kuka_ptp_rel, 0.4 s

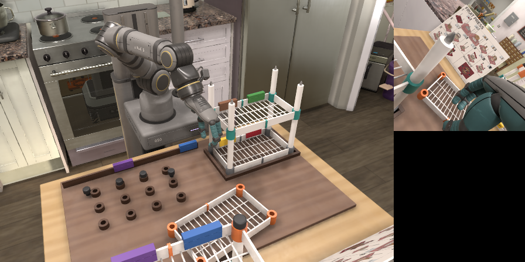R joints 68 39 90 89 -47 54 14, 552 -15 182, 0 0 -100, 98 17 0, 27, tips 13 19 105, 20 59 105, 6 59 106. Torso joints 475. Base. Camera 1136 -307 663, -75 33 -57, 43 90 -3

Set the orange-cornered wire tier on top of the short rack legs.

PTP_REL {A1 -11.04, A2 10.80, A3 -11.00, A4 -8.60, A5 -6.64, A6 -4.05, A7 -2.96}
